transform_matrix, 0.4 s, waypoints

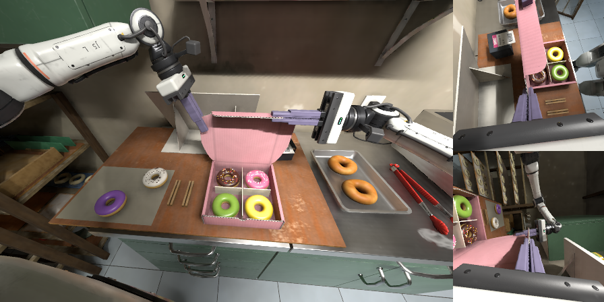R 534 -6 281, -20 98 0, 24 5 97, 2. L 522 202 219, 8 -37 -92, -98 -20 -1, 2. Base. Head 16 42. Camera 151 23 482, 72 20 -67, 27 -96 0
right matrix: -0.949 0.242 -0.202 0.534 -0.196 0.049 0.979 -0.006 0.247 0.969 0.001 0.281; gripper: 0.002
left matrix: 0.184 -0.979 0.085 0.522 -0.905 -0.203 -0.374 0.202 0.384 -0.008 -0.923 0.219; gripper: 0.002
base: 0.000 0.000 0.000
head: 0.275 0.732

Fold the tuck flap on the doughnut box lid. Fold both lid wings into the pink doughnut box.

right matrix: -0.952 0.238 -0.195 0.534 -0.189 0.049 0.981 -0.006 0.243 0.970 -0.002 0.281; gripper: 0.032
left matrix: 0.184 -0.979 0.082 0.522 -0.906 -0.202 -0.373 0.203 0.382 -0.006 -0.924 0.219; gripper: 0.000
base: 0.000 0.000 0.001
head: 0.273 0.733
